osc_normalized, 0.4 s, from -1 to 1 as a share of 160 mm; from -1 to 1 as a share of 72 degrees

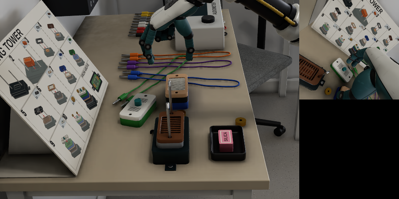R 560 -374 1037, -1 -5 -100, 99 -11 -1, 70, tips 15 5 125, 24 89 126, 6 89 125, -10 40 66, -21 39 60. Base. Camera 599 524 1441, 1 -87 -50, -100 3 -8

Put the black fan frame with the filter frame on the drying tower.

[-0.071, -0.492, -0.282, -0.001, -0.005, 0.001, -0.46, 0.000, 0.000, 0.000, 0.000, 0.000, 0.000, 0.000, 0.000, 0.000, 0.000, 0.000, 0.000, 0.000, 0.000, 0.000, 0.000, 0.000, 0.000]
